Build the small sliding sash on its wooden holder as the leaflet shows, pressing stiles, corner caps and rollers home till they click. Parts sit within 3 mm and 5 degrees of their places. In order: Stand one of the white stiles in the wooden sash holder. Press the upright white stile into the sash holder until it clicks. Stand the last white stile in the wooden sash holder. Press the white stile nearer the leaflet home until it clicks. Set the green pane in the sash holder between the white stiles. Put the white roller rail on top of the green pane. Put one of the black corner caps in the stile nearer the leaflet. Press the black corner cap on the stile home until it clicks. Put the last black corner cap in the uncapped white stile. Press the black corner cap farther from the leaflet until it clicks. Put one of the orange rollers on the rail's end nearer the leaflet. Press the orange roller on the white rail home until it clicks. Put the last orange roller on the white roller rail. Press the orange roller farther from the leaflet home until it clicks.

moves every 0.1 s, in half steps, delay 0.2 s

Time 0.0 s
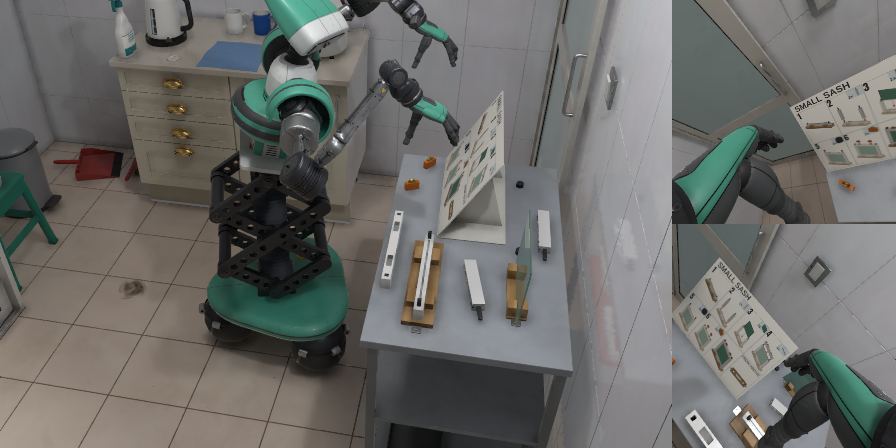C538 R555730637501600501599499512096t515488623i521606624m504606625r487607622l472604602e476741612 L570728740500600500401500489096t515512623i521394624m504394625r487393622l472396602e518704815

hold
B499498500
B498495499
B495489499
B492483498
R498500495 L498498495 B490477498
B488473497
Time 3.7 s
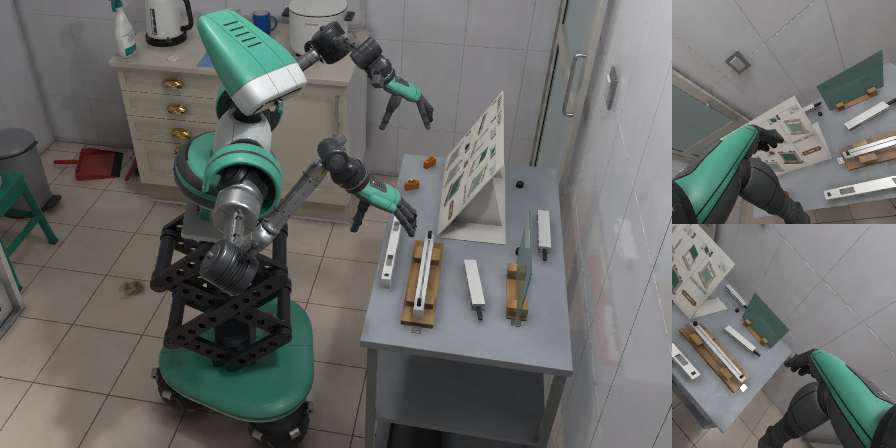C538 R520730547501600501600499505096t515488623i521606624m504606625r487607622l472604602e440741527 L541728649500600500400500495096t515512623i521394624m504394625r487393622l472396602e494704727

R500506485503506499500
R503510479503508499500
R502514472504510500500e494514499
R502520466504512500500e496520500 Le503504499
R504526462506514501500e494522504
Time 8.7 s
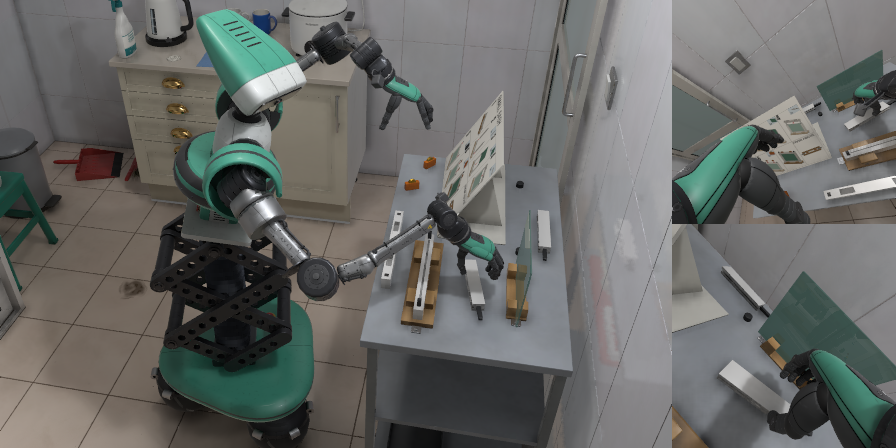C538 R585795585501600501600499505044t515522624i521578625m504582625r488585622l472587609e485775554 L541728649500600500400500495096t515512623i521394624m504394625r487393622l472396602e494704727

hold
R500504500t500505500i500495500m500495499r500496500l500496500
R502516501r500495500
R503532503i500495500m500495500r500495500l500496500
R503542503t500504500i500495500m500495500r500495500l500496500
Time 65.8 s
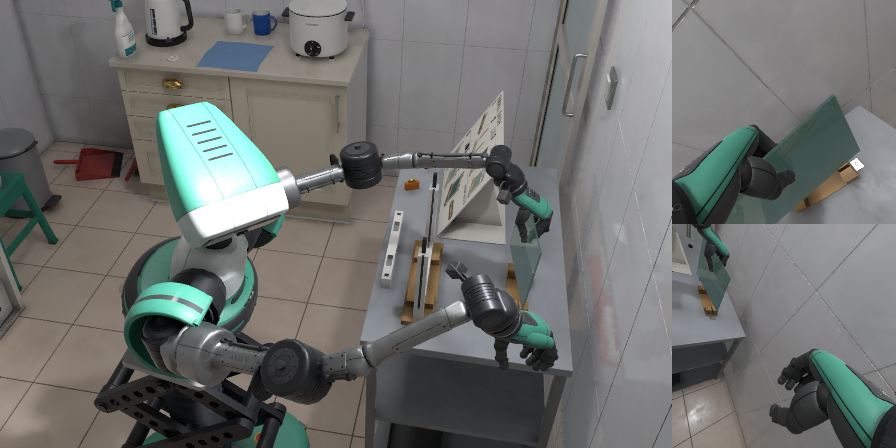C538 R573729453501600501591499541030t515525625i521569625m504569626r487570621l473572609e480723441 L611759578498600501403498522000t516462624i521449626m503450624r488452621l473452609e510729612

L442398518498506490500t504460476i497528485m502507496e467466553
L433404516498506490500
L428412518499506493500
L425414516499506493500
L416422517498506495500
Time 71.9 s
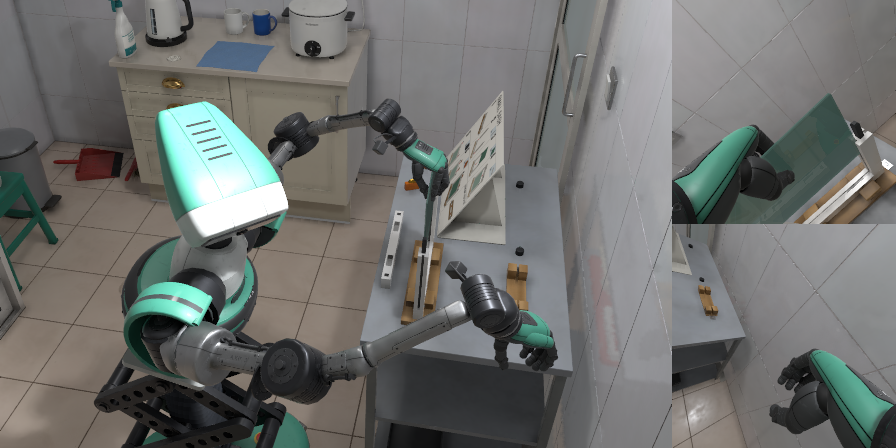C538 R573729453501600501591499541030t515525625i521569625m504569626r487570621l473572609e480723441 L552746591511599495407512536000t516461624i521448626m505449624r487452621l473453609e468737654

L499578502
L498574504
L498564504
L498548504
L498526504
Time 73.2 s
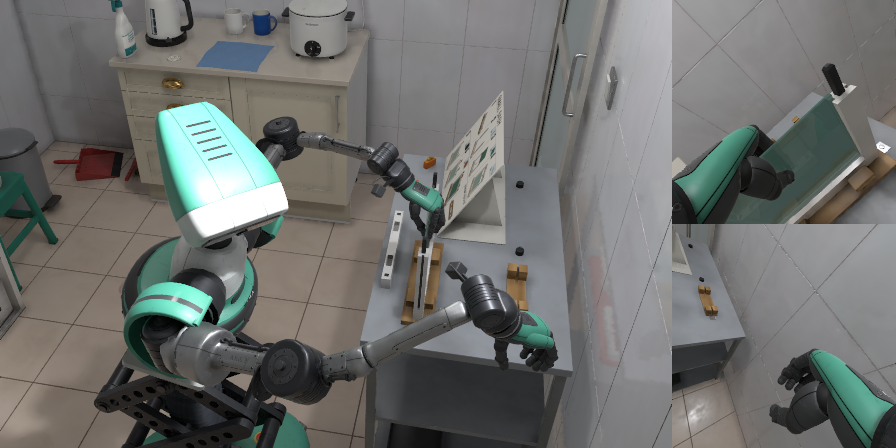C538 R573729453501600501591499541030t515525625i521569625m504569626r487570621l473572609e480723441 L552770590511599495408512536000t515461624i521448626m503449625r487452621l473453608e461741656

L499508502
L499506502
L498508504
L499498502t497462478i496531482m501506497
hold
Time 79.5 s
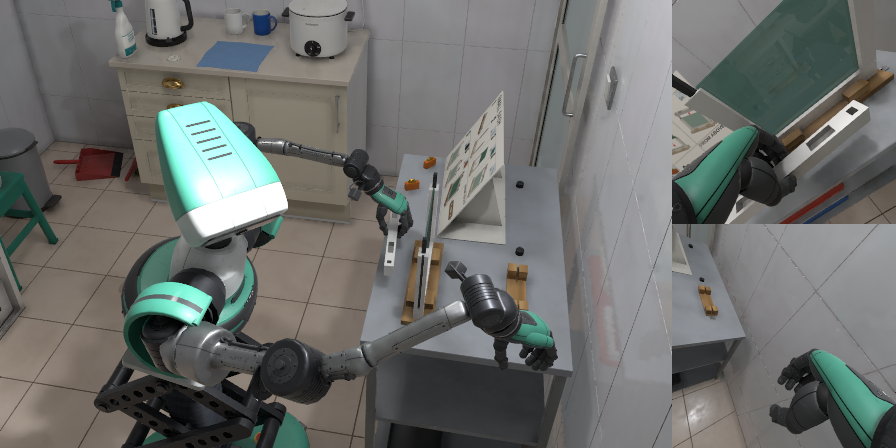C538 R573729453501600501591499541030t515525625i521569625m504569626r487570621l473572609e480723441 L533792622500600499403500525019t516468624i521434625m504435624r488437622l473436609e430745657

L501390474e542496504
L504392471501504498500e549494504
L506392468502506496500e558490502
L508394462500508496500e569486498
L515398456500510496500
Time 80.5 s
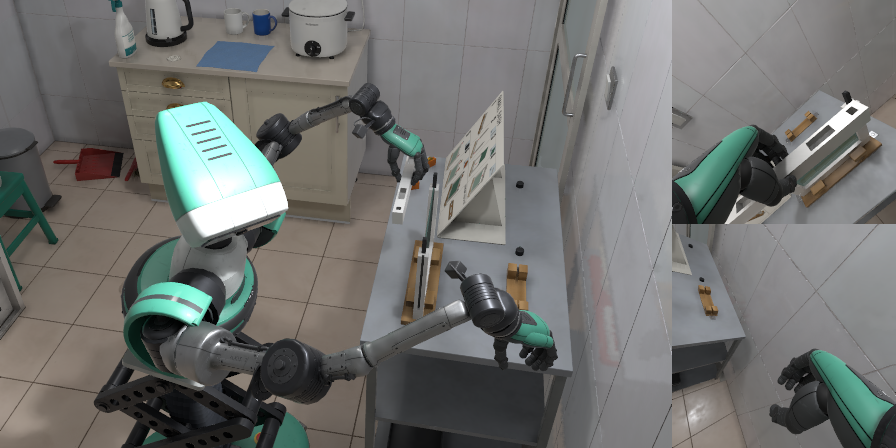C538 R573728453501600501591499541030t515525625i521569625m504569626r487570621l473572609e480723441 L541736602504600500406504533019t516468624i521434625m504435624r488437622l473436609e466737654

L545522463498496504500
L523518482
hold
hold
hold
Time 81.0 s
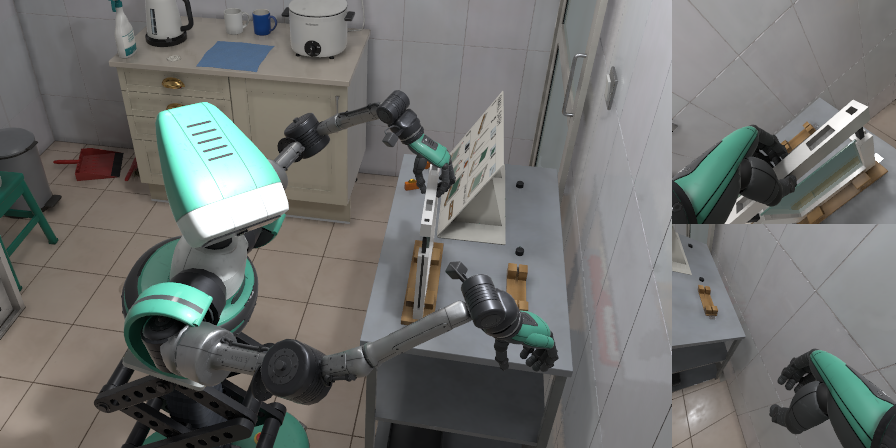C538 R573729453501600501591499541030t515525625i521569625m504569626r487570621l473572609e480723441 L552739591499600498405500530019t516468624i521434625m504435624r488437622l473436609e477735650

hold
L500504500t500483494r500504499
L498508499503502499500
L496510500
L496508500
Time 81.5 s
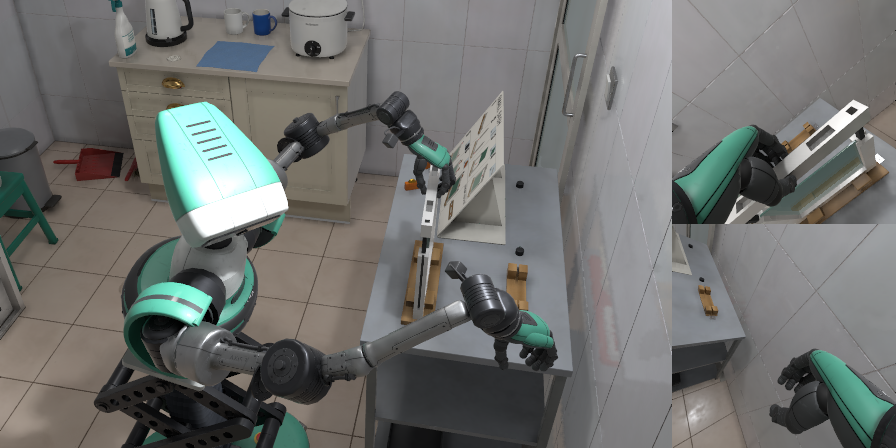C538 R573729453501600501591499541030t515525625i521569625m504569626r487570621l473572609e480723441 L552740591500600498405500530019t516468624i521434625m504435624r488437622l473436609e476735650

L498508499
L500510500
L500510500
L500510500
L498510499
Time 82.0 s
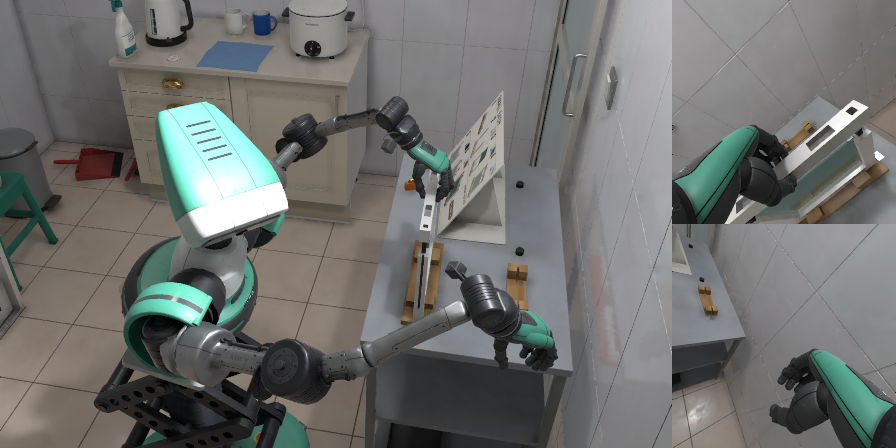C538 R573729453501600501591499541030t515525625i521569625m504569626r487570621l473572609e480723441 L552743591500600499405501531019t516469624i520434625m504435624r487437622l473436609e475736651

L497510501
L499510502
L500510500
L498510499
L497510501
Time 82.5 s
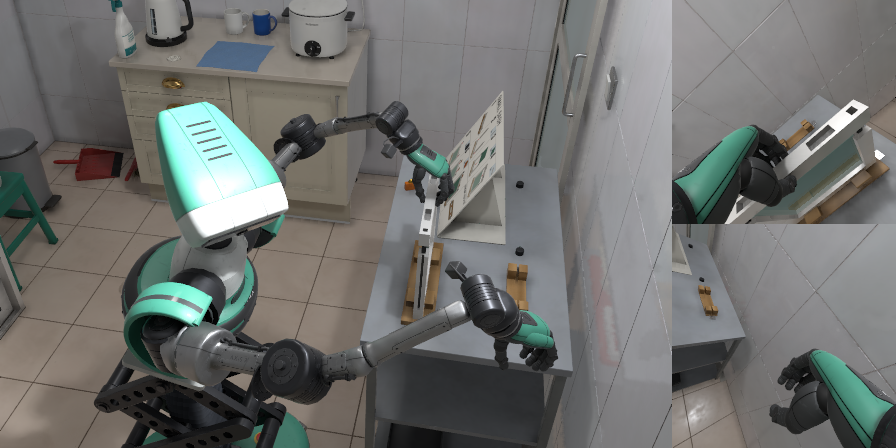C538 R573729453501600501591499541030t515525625i521569625m504569626r487570621l473572609e480723441 L552745591500600499405501531019t516469624i520434625m504435624r487437622l473436609e474737651

L499510502
L500510500t499483495i500513497m501503499
L500512500
L497510501
L497510501
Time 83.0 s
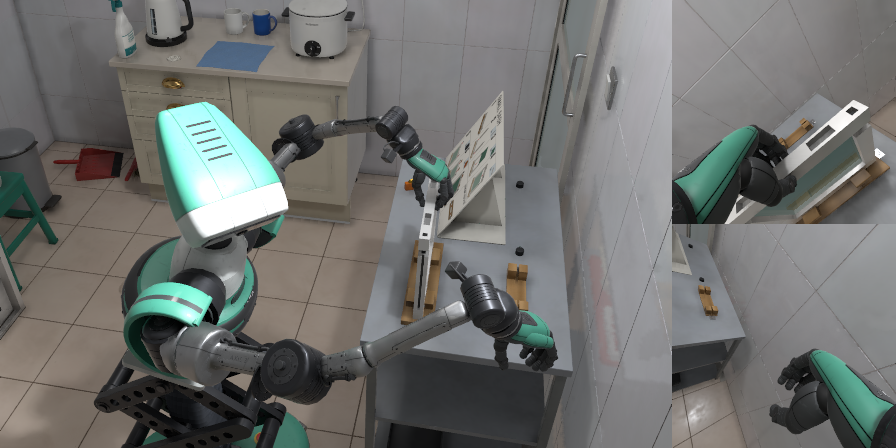C538 R573729453501600501591499541030t515525625i521569625m504569626r487570621l473572609e480723441 L552748591500600499405500531019t516469624i521434625m504435624r487437622l473436609e473737652

L500510500
L500510500
L497510501
L497508501
hold
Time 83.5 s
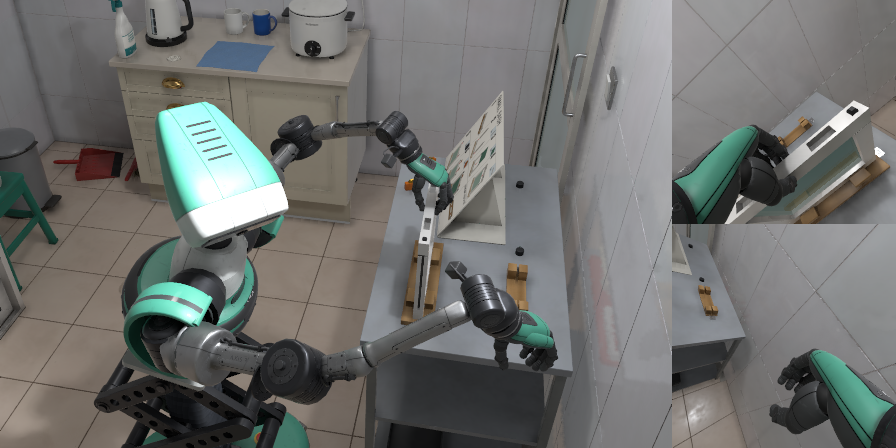C538 R573729453501600501591499541030t515525625i521569625m504569626r487570621l473572609e480723441 L552752591500600499405501531019t516469624i521435626m505435624r487437622l473436609e472738652

L500498500
hold
hold
hold
hold
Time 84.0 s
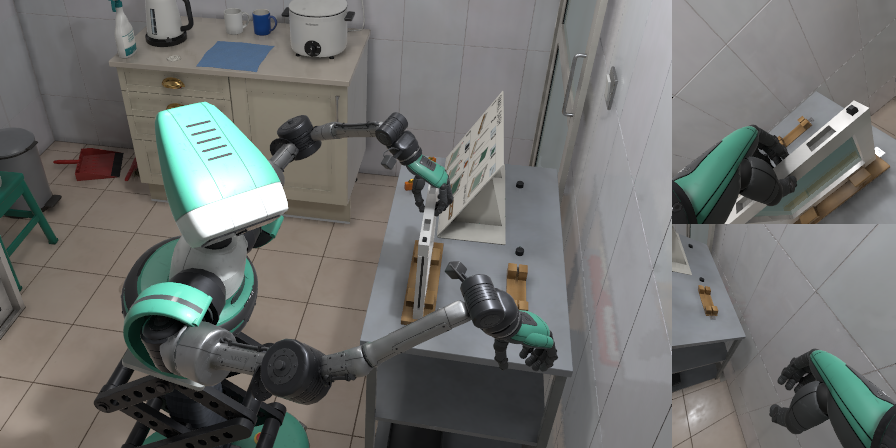C538 R573729453501600501591499541030t515525625i521569625m504569626r487570621l473572609e480723441 L552752591500600499405501531019t516469624i521435626m505435624r487437622l473436609e472738652

hold
L499502502t499490497i500507498m500501499r500502499
L499502502503500499500t500499500i500501500m500501500r500501500
Lt500501500i500499500m500499500r500499500l500499500
L500498500t500501500i500499500m500498500r500498500l500498500
L499480502t500502500i500498500m500497500r500497500l500497500
L498458499t500502500i500497500m500497500r500497500l500497500
L498456499t499509500i500493500m500492501r500490500l500490500
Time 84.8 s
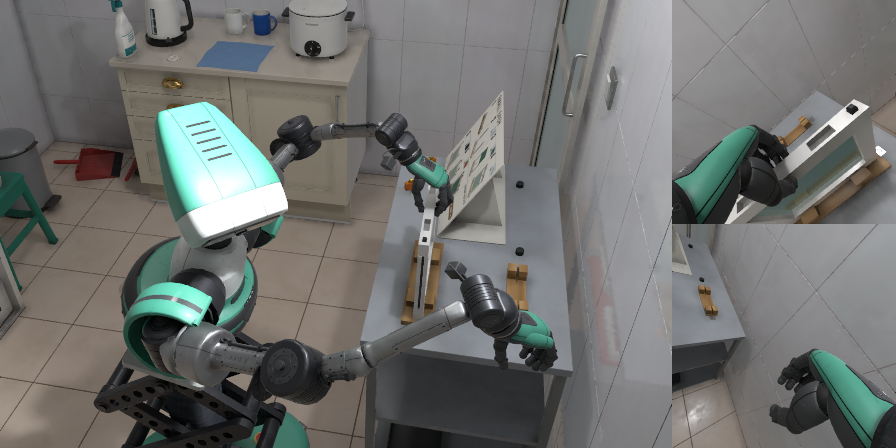C538 R573729453501600501591499541030t515525625i521569625m504569626r487570621l473572609e480723441 L552752591500600500405500531023t516471625i521432626m505433624r487436622l473435609e472738652

L499466497t499514500i500489500m500487501r500488500l500487500
L500480500t499513500i500490500m500488501r500488500l500489500
Li500494499m499494500l500493500
Lm499499500l500496500
hold
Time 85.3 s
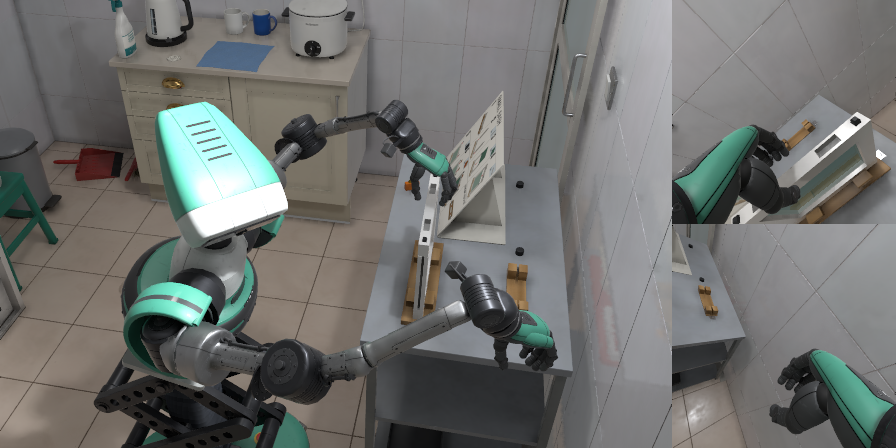C538 R573729453501600501591499541030t515525625i521569625m504569626r487570621l473572609e480723441 L552744591501600500405501531051t515485625i521420626m505419625r487421622l473420609e475736651

Lm500501500
hold
hold
L500502500
hold
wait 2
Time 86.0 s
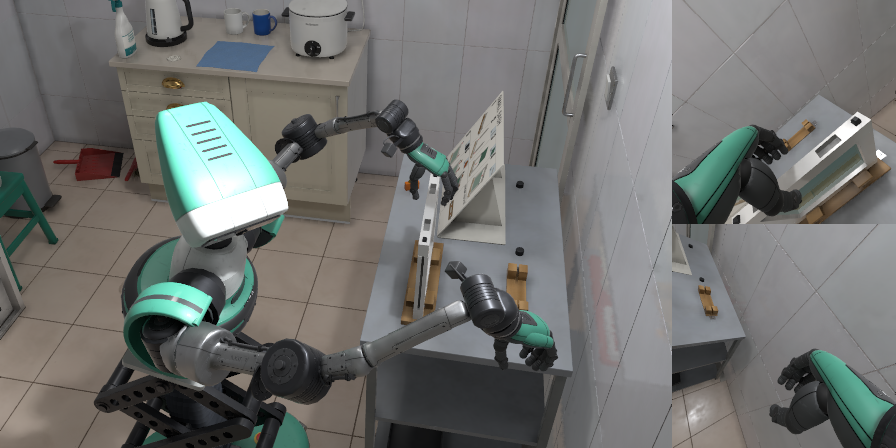C538 R573728453501600501591499541030t515525625i521569625m504569626r487570621l473572609e480723441 L552744591501600500405501531053t515487625i521419625m504420625r487420622l473417609e475736651

Li500499501
Lt500506501i500493502m500496501r500505498l500501500
Lt500515500i501484501m501487501r501524488l502517498
Lt500521498i502483499m502480500r502536468l505537484
Lt500518497i502484497m502480499r502532455l506540463
Lr502514460l503523458
Lm501494499
Ll500499487
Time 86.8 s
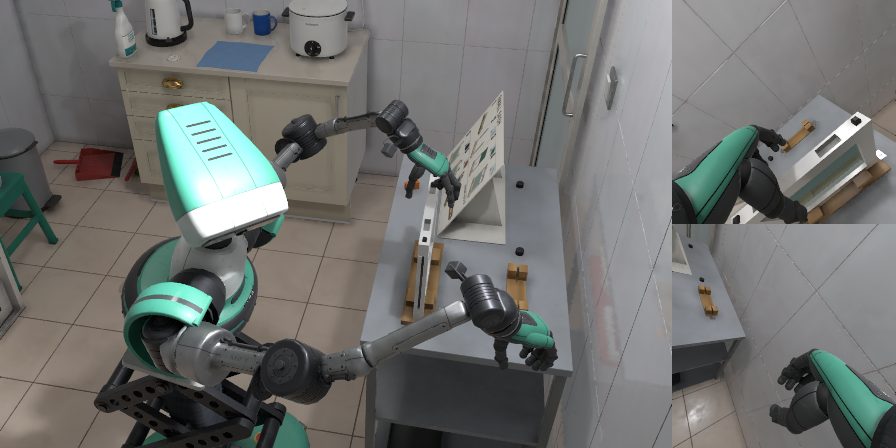C538 R573728453501600501591499541030t515525625i521569625m504569626r487570621l473572609e480723441 L552744591501600500405501531096t514509623i523397625m506397626r490460581l479460581e475736651

Lr500500498
Lr500500499
L495490498t500488502i500510501m500506500l500500498
L487472494500496500500t500482502i500516501m500512500
L482460492500494500500t500484501i500514501m500513500
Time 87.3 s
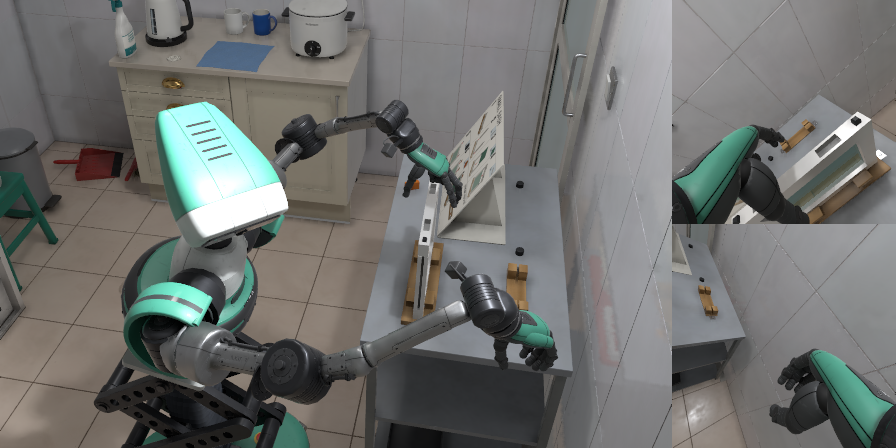C538 R573728453501600501591499541030t515525625i521569625m504569626r487570621l473572609e480723441 L552744591501600500405500531096t515511623i523395624m507394625r490460566l479461561e475736651

L480456491500492500500t500488500i500512500m500513500
L484468493t500490500i500511500m500512500
L493484497i500505500m500512500
Li500504500m500505500
Lt500501500i501500500m500501500
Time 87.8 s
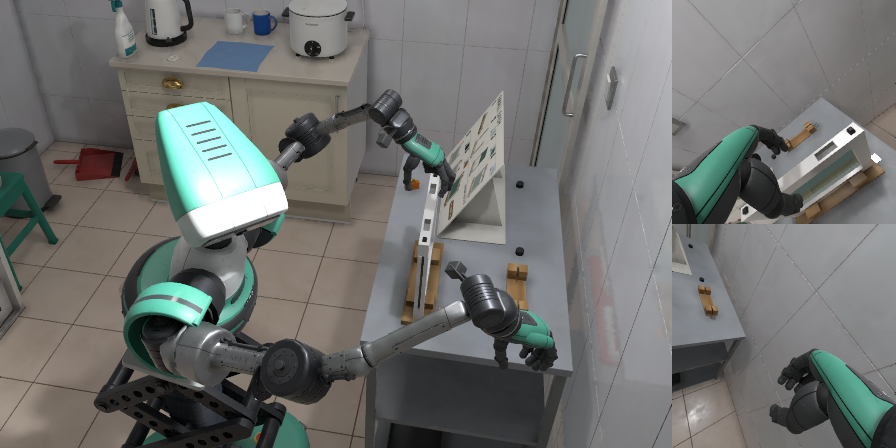C538 R573728453501600501591499541030t515525625i521569625m504569626r487570621l473572609e480723441 L548735589501600500404501527061t515490624i523416625m506413625r490460566l478461559e478734649

Lt501496500i500504500m500501500r500500499
Lt500499500i500501500m500501500 B500502499
Lt501491499i500505499m500505499r500500498l501500499 B499506498
Lt500501500i500499500m500502500r500500501l501500500 B498513495
Li500499500r500500501 B497521492
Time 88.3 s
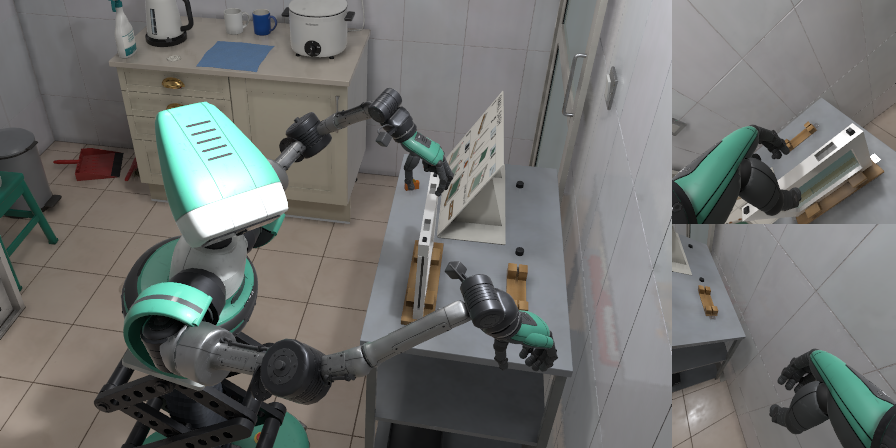C538 R573729453501600501591499541030t515525625i521569625m504569626r487570621l473572609e479723442 L548735589501600501404500527048t515484624i524422625m506420625r490460565l479461559e478734650

Ll500500501 B495529489
B494535487
B494541485
B494546483
B493550482
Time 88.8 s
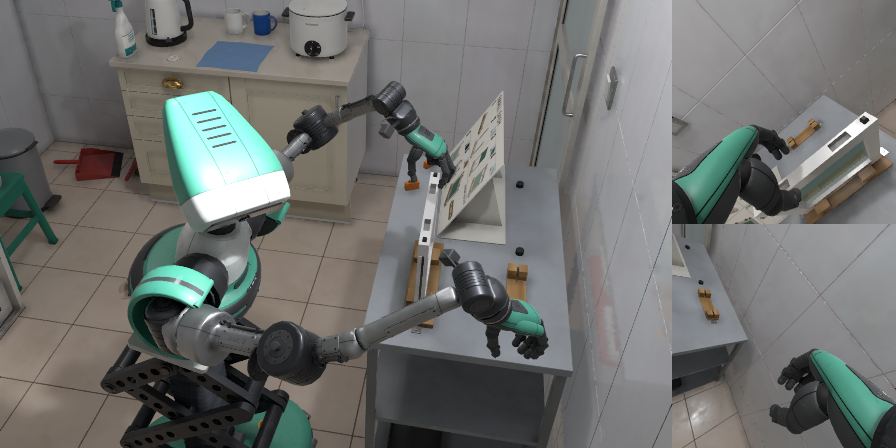C538 R570728463501600501593499537030t515525625i521569625m504569626r487570621l473572609e477723455 L551735600501600501405501531050t515486624i524421625m506421625r490460566l479461560e484734663

B492553480
B492556479
B492558478
B492558478
B492558478
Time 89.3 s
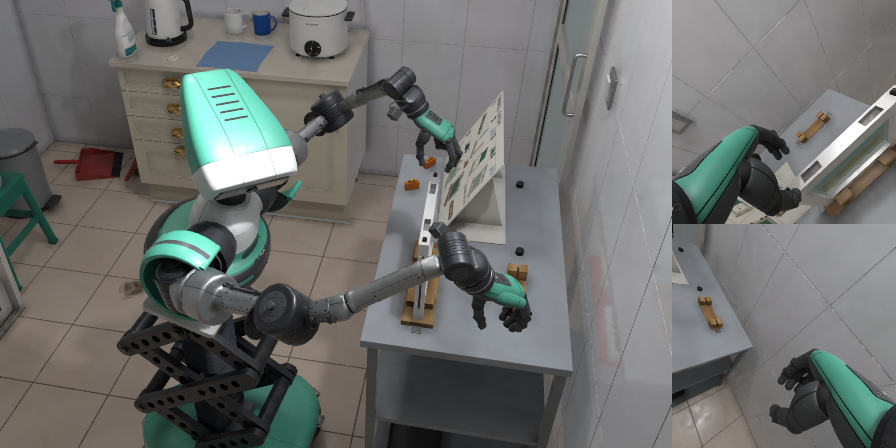C538 R567728480501600501595499530030t515525625i521569625m504569626r487570621l473572609e473723479 L559735618501600500407501538050t515486624i524421625m506421625r490460566l479461560e496734686

B492557479
B492555480
B492552481
B493548482
B494543484
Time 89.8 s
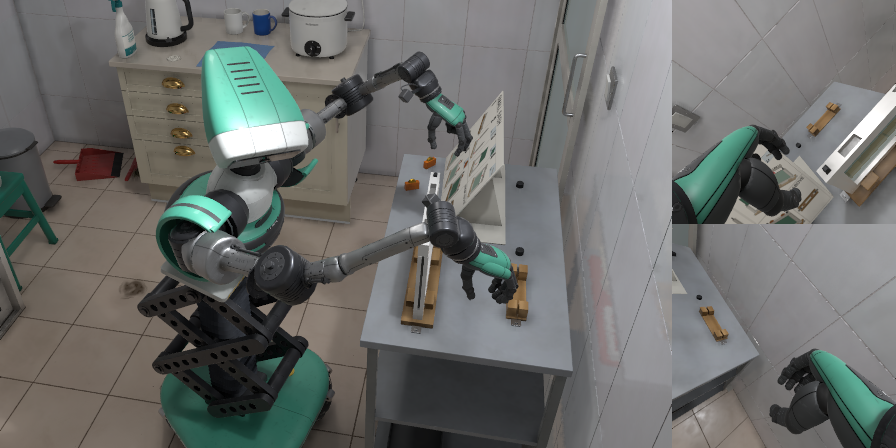C538 R566728497501600501597499523030t515525625i521569625m504569626r487570621l473572609e472723500 L567735635501600500410501544050t515486624i524421625m506421625r490460566l479461560e508734705

B494537486
B495532488
B496525490
B497518493
B498511496
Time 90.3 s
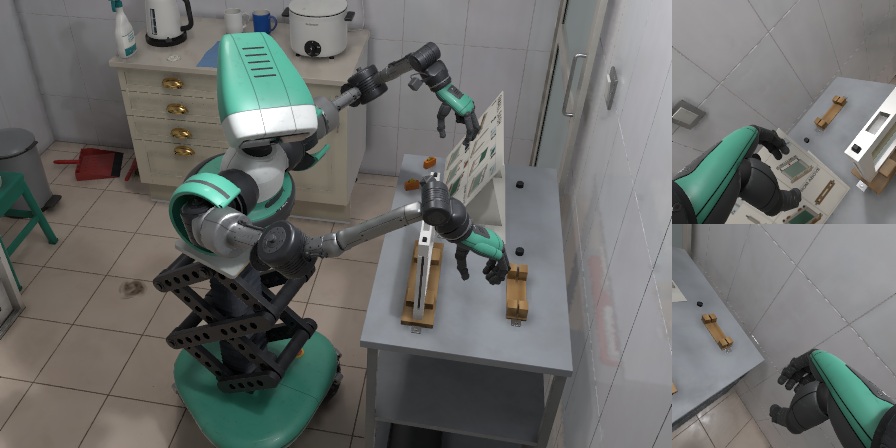C538 R565728510501600500598499518030t515525625i521569625m504569626r487570621l473572609e472723521 L574735648501600500413501549050t515486624i524421625m506421625r490460566l479461560e521734723

hold
hold
hold
hold
hold
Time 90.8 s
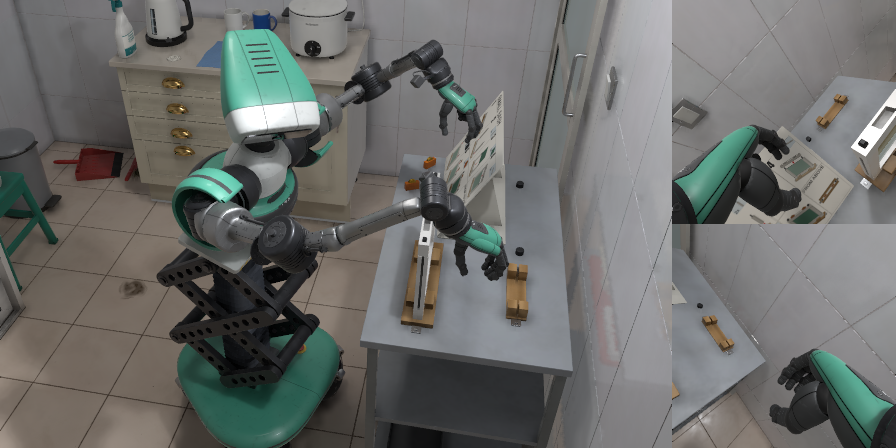C538 R565729512501600501599499517030t515525625i521569625m504569626r487570621l473572609e472723523 L575735650501600500413500550050t515486624i524421625m506421625r490460566l479461560e522734725

L520510494499492502500
L542516484497482501500
L564510474494472504500
L577496467490464507500
L579492461489460510500
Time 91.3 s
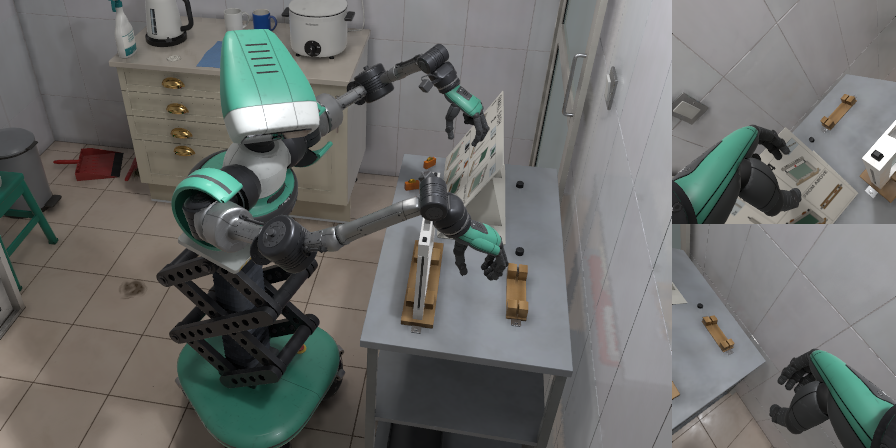C538 R565728512501600500599499517030t515525625i521569625m504569626r487570621l473572609e472723523 L583737647499600498408500539050t515486624i524421625m506421625r490460566l479461560e526734721

L575492455486460511500
L571500449484458510500e538484430
L565508444485458509500e530482433
L561522438490458507500
L556536435496458505500
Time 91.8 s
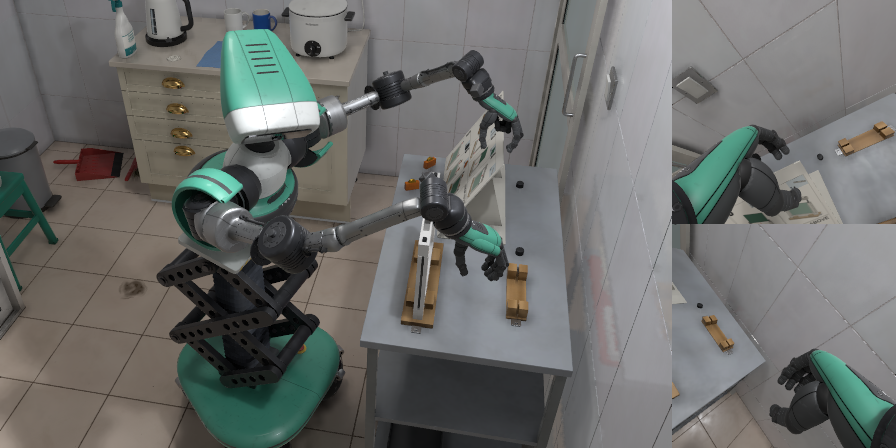C538 R565729512501600500599499517030t515525625i521569625m504569626r487570621l473572609e472723523 L601737636492599485401493507050t515486624i524421625m506421625r490460566l479461560e536731706

L549556436501462503500
L544570441507464499500
L537582451512468497500
L528590462517470497500
L521596477518472495500e508522449
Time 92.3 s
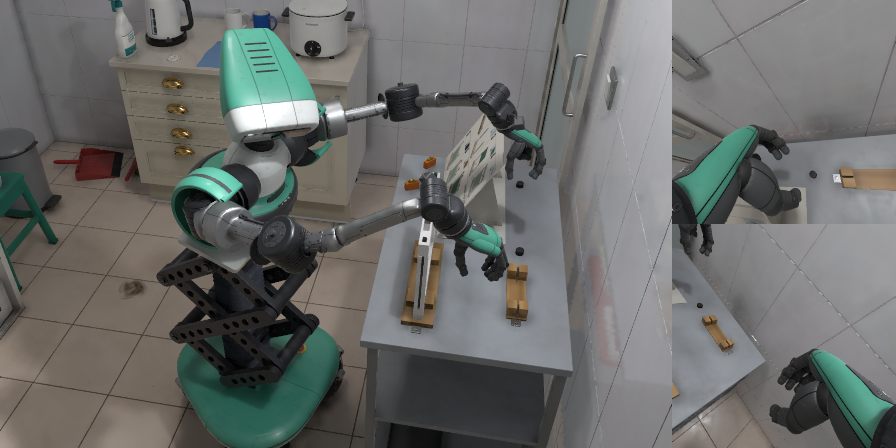C538 R565729512501600500599499517030t515525625i521569625m504569626r487570621l473572609e471723523 L615750620495598483404490473050t515486624i524421625m506421625r490460566l479461560e543730686

L518600489518474495500e506526459
L516602503514476498500e502534470
L514600513510478498500e502536481
L510598522505480498500
L506594525503480499500
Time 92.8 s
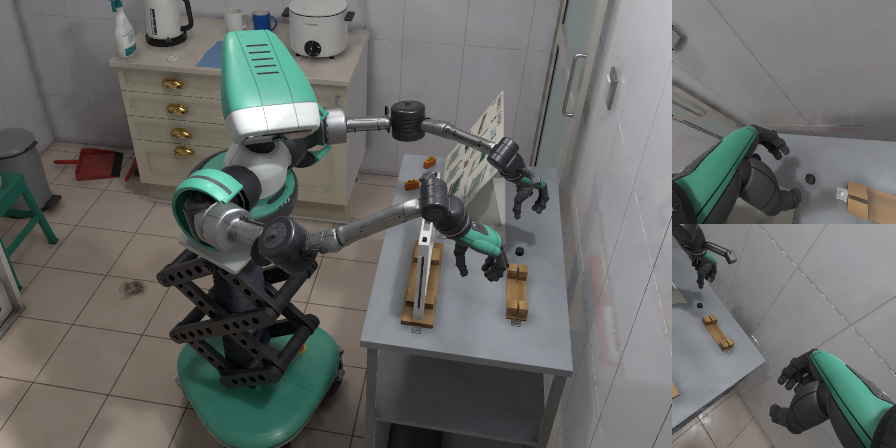C538 R565728512501600501599499517030t515525625i521569625m504569626r487570621l473572609e472723523 L621779617500600498414499448050t515486624i524421625m506421625r490460566l479461560e545739672

L504578521
L502558514500496500500
L500532509
hold
L498498499
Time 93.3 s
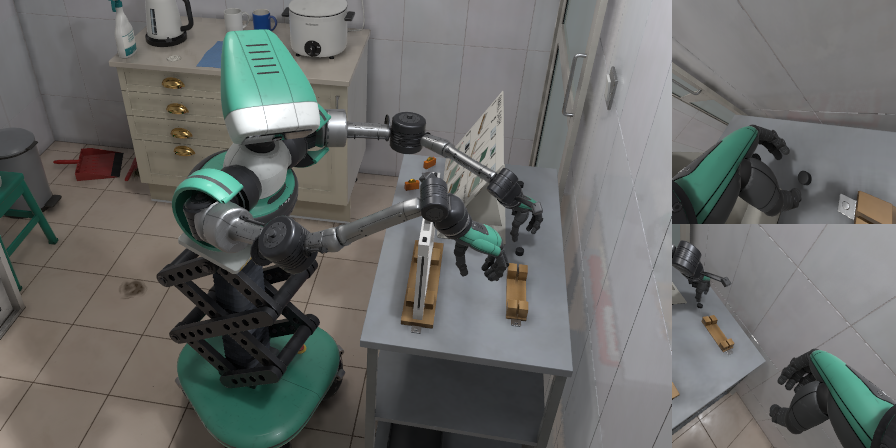C538 R565729512501600501599499517030t515525625i521569625m504569626r487570621l473572609e472723523 L622798622500600499420499441050t515486624i524421625m506421625r490460566l479461560e545747673

hold
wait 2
L499512497t500494500i500505500m500505500
L499526497502498501500
L497536497i500505500m500505500
L498540495t500495500i500504500m500505500
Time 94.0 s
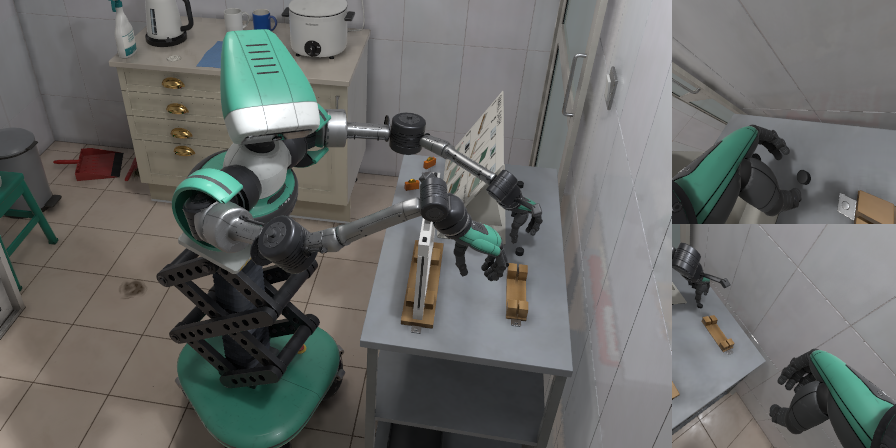C538 R565728512501600501599499517030t515525625i521569625m504569626r487570621l473572609e472723523 L622799622500600499420499440044t515483625i524423625m506424625r490460566l479461560e545748672

L499538497i500504500m500505500
L500532500t500496500i500504500m500505500
L499520502t500495500i500504500m500505500e498502499
L500510500t500495500i500504500m500505500
L500502500t500495500i500504500m500505500
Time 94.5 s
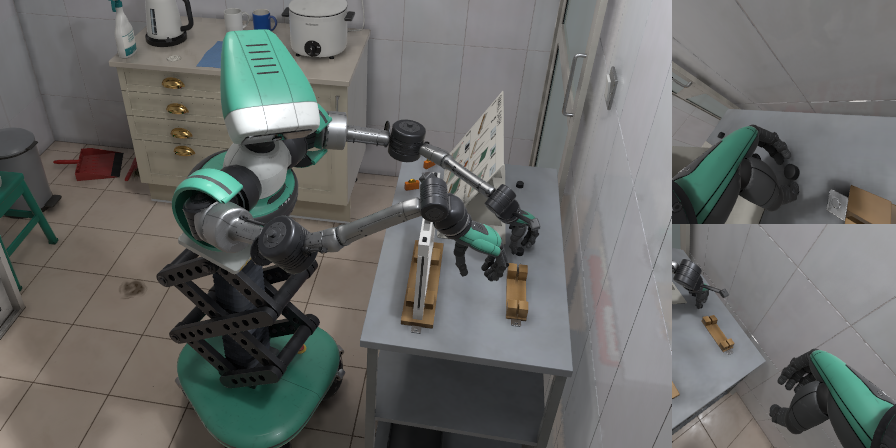C538 R565729512501600501599499517030t515525625i521569625m504569626r487570621l473572609e472723523 L622809621500600500420500440031t515476625i524430625m506432625r490460566l479461560e545752670

Lt500495500i500504500m500505500
Lt500495500i500504500m500505500
Lt499500500i500504500m499500500
Li500504500m500499499
Lt500500499i500505500
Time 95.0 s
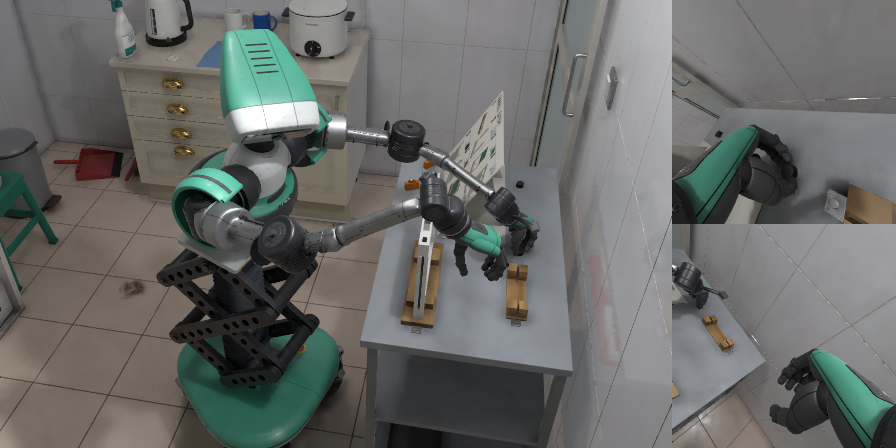C538 R565729512501600501599499517030t515525625i521569625m504569626r487570621l473572609e472723523 L622810621500600500420500440019t515471625i524436625m506437626r490460566l479461560e545752670

Li500505500
Lt501494499i500501500m500501500
Lt501489498i499501499m500503500r500500497l500500498
Ll501500497
Lt501491498i499505498m500504499r500500497
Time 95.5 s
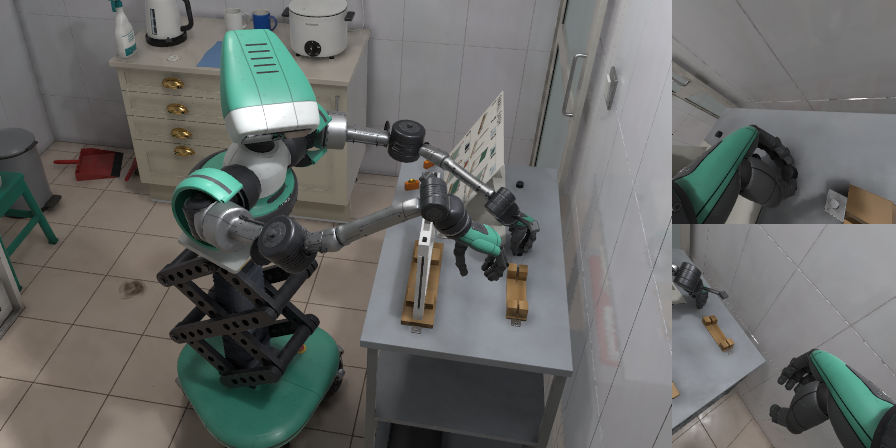C538 R565729512501600501599499517030t515525625i521569625m504569626r487570621l473572609e472723523 L622810621500600500420500440018t515472624i524440626m506437625r490460566l479461560e545752670

Lm500505498r500500497l501499497
Lr500500497
Lr500500497l500500498
Lr500500497l500500498
hold
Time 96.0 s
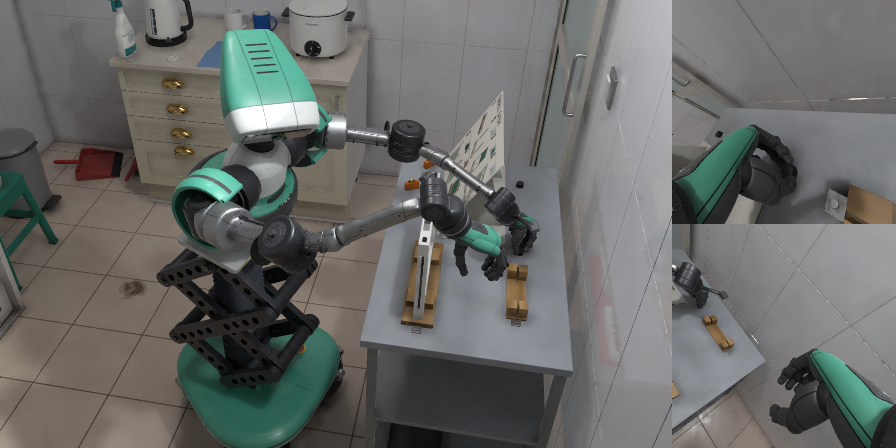C538 R565729512501600501599499517030t515525625i521569625m504569626r487570621l473572609e472723523 L622810621500600500420500440016t515469624i524439625m507437625r490460561l479460555e545752670

Lr500499497l500499498
L498496499
L498478499500504500500
L499454497500506500500r499499499l500499499
L494424489500514500500
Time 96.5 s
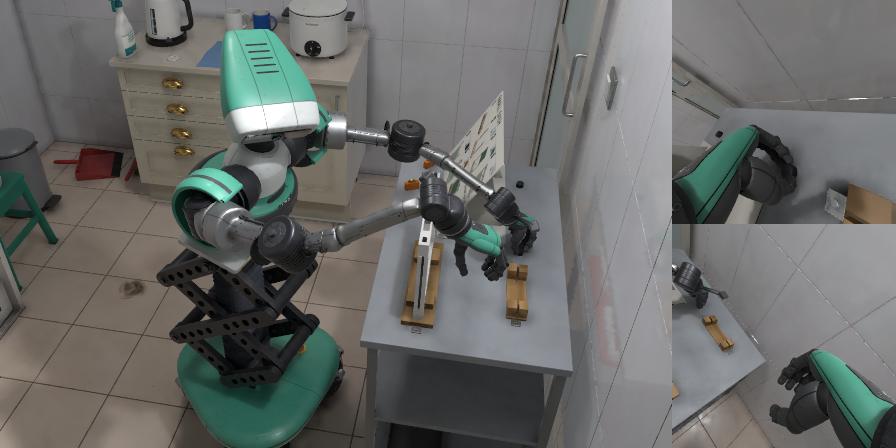C538 R565729512501600501599499517030t515525625i521569625m504569626r487570621l473572609e472723523 L622808621500600500419500441016t515469624i524439625m507437625r490459557l479459552e545751670

L485404480502524501500
L475396473504530502500r500498499e503454519
L467400470503530503500e502454514
L460404471505532504500e501460513
L452406474506534505500e498464514
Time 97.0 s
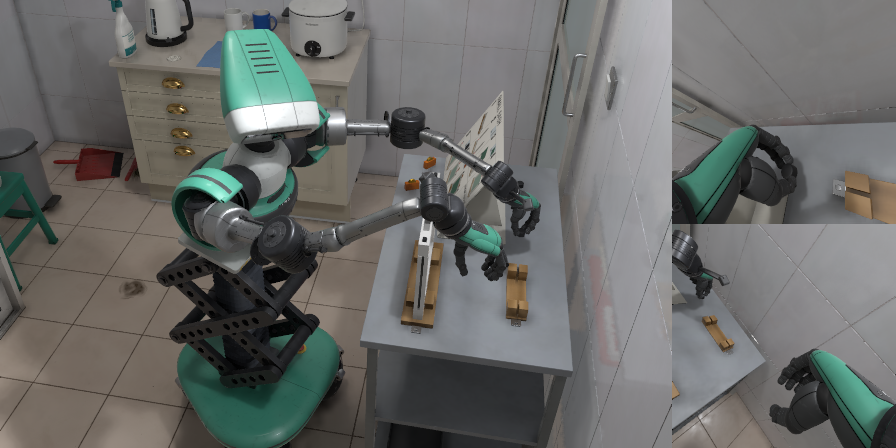C538 R565728512501600501599499517030t515525625i521569625m504569626r487570621l473572609e472723523 L618787616499600502410500456016t515469624i524439625m507437625r490457556l478459551e545744674

L446408482505534504500t500490497i499506498m499505498e497464521
L441410489505534504500t500489497m499506498e494468528
L435416497505536504500t500490498m500505498e493472534
L431420502502538505500t501489497m500506497e492472538
L427428511500538504500t501488496i499506498
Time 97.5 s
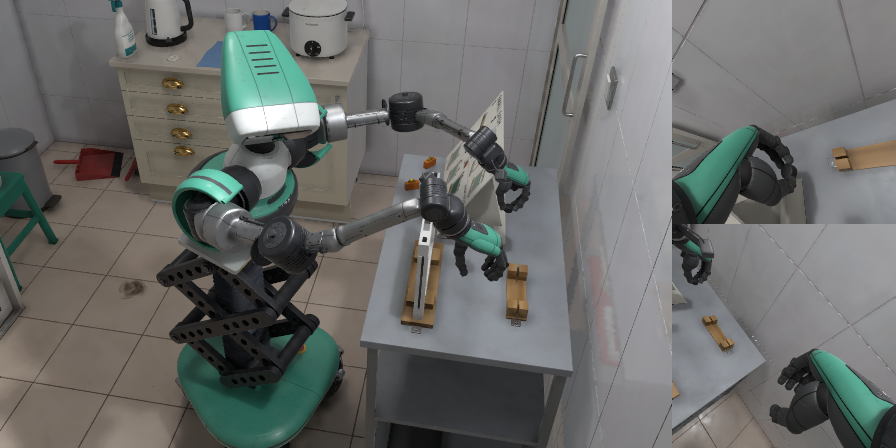C538 R565728512501600501599499517030t515525625i521569625m504569626r487570621l473572609e472723523 L603760611497600507401498489016t514469624i524439625m506437625r490457556l478459551e544732681

L422432517499538502500
L419442525497540501500
L416448530495540502500
L415460534492542503500
L414470536492544503500e472502573
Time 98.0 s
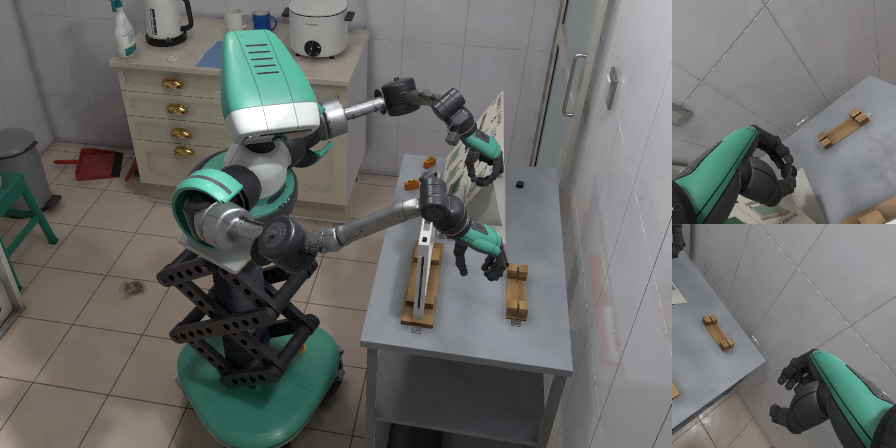C538 R565729512501600501599499517030t515525625i521569625m504569626r487570621l473572609e472723523 L582744616499600507403497525015t515469624i524440625m506438624r490457556l478459551e541729695

L416484535493544501500
L422494533493544501500
L441508524495538502500
L463512514497530503500
L482508505498518504500
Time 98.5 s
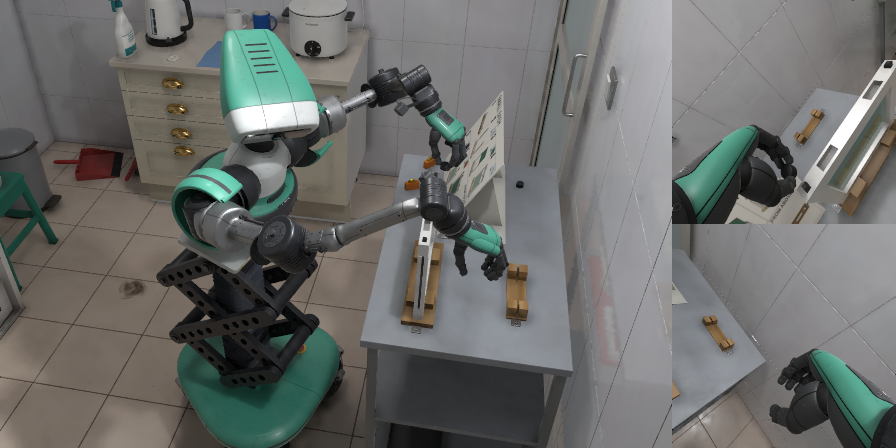C538 R565728512501600501599499517030t515525625i521569625m504569626r487570621l473572609e472723523 L561740624501600501420500560015t515469624i524440625m506438624r490457556l478459551e532732713

L495502502t501492499i499504499m500504499
hold
Lt501492498
hold
L499504502
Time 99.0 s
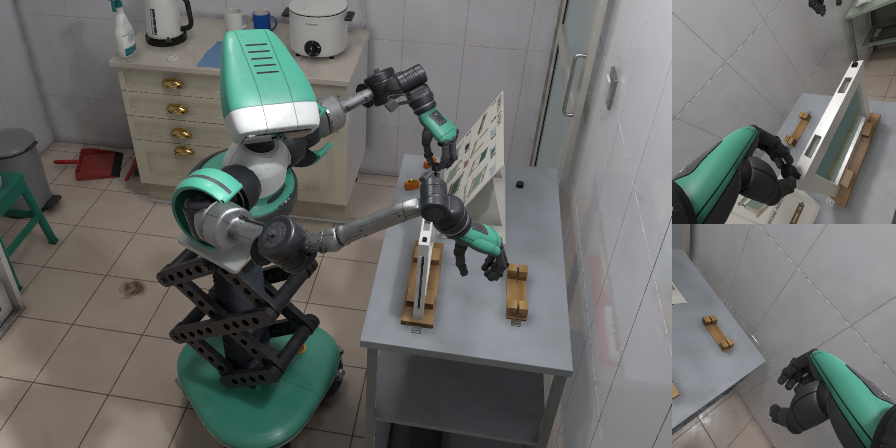C538 R565728512501600501599499517030t515525625i521569625m504569626r487570621l473572609e472723523 L559741624500600500425499567016t515469625i524439625m506437625r490457556l478459551e531733715

L498510504
L497512503
L497510501
L499510502
L500512500
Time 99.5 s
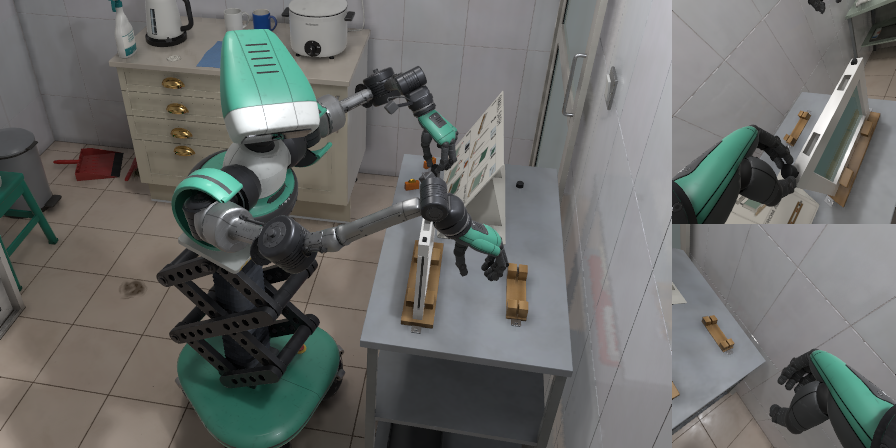C538 R565728512501600501599499517030t515525625i521569625m504569626r487570621l473572609e472723523 L559743625499600500425499566016t515469624i524439625m506437625r490457556l478459551e530734716

L500512500
L500508500
L499504502t501490498i499505499m500506498
Lt502489497i499506498m500506497
Lt501492498i499505498m500505498
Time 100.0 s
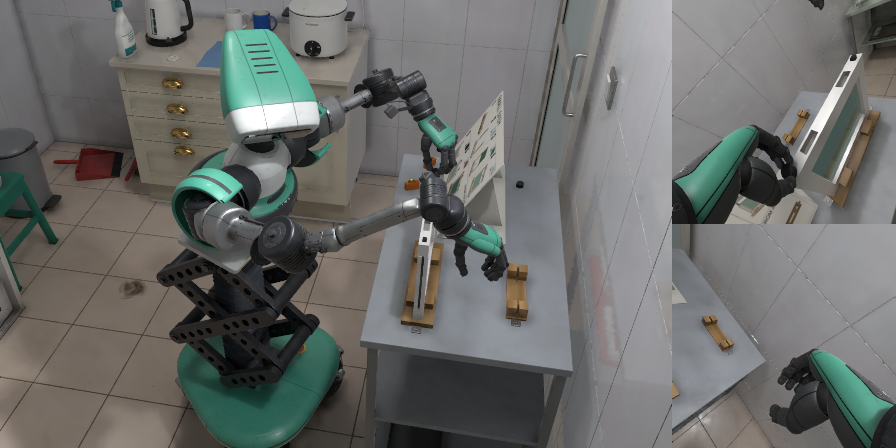C538 R565729512501600501599499517030t515525625i521569625m504569626r487570621l473572609e472723523 L559746625499600500425499566016t515469624i524439625m506437625r490457556l478459551e530735717

hold
L499500502t500496499i499503499m500503499
L499502502t500499500i500500501m500501500
Lt500501500i500499500m500499500
Lt500501500i500499500m500498500
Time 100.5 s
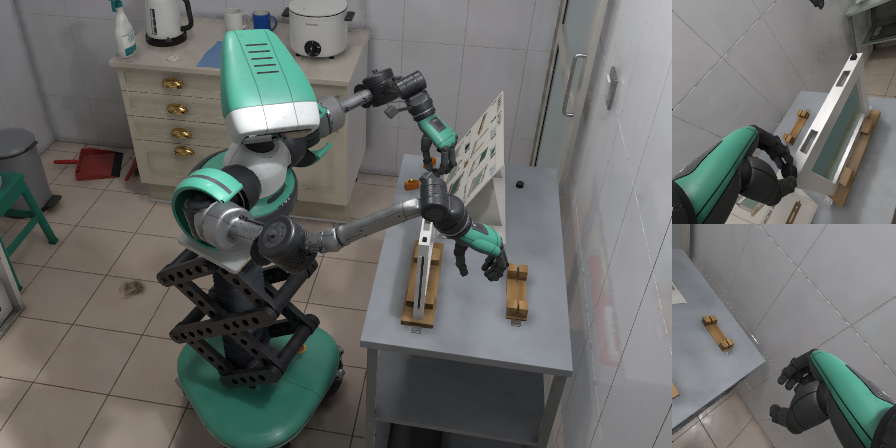C538 R565729512501600501599499517030t515525625i521569625m504569626r487570621l473572609e472723523 L559746625499600500425499566017t515469625i524438626m506437625r490457556l478459551e530735717

Lt500502500i500498500m500498500
Lt500503500i500498500m500497500
L498498499t500504500i500496500m500496500
L498492499m500498500
L499482502r500501502l500501502
L498476504r500504503l500501504
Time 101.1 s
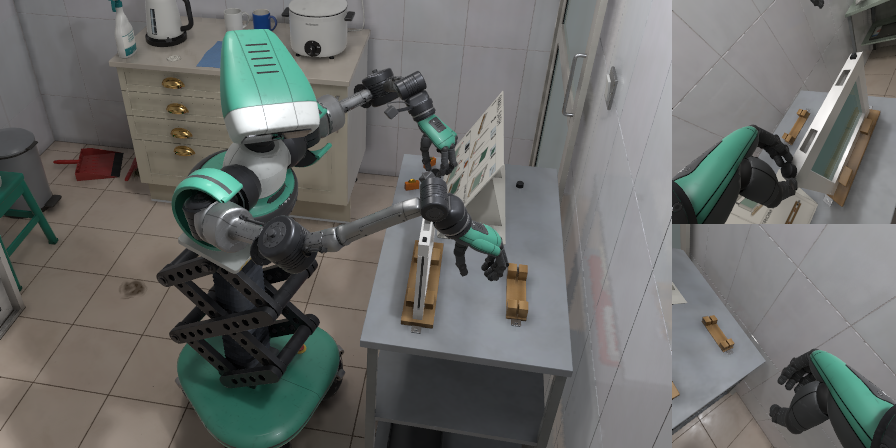C538 R565729512501600501599499517030t515525625i521569625m504569626r487570621l473572609e472723523 L559746625499600500425499566024t515473625i524434626m506433625r490457556l478459551e530735717

L497478503r500501505l500501503
L497488501r500501503l501501505
Lr500500502
Lr500499504l501501503
Li499500500r500499504l500500502
